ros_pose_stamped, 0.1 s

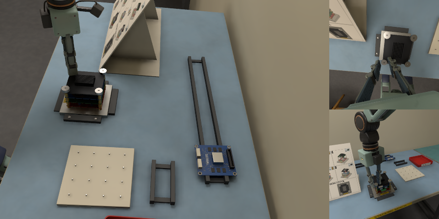R 377 182 100, 0 0 -100, 35 -93 0, 28. Base. Camera 585 -499 675, 6 68 -73, 100 1 9
pose: {position: {x: 0.3767, y: 0.1824, z: 0.1003}, orientation: {x: 0.984, y: 0.180, z: -0.001, w: 0.000}}
gripper: {position: 0.0276}
base: {forward: 0.0000, left: 0.0000, turn_left: 0.000}

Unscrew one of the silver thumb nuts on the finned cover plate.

pose: {position: {x: 0.3765, y: 0.1826, z: 0.1004}, orientation: {x: 0.999, y: -0.045, z: -0.001, w: 0.000}}
base: {forward: 0.0000, left: 0.0001, turn_left: 0.000}
